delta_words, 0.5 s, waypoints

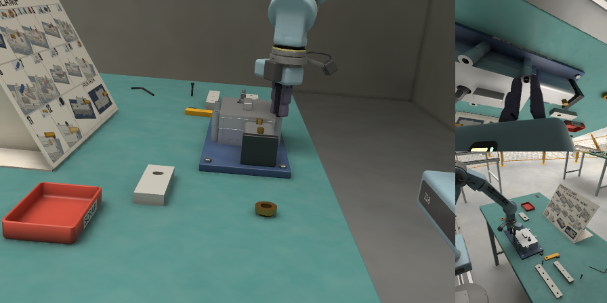R 124 228 977, 0 100 0, 53 1 -85, 16. Base. Camera 317, 3 31 95, 100 -8 0

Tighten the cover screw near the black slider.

R right 3 away 8 ccw 64 tipright 1 B500500500
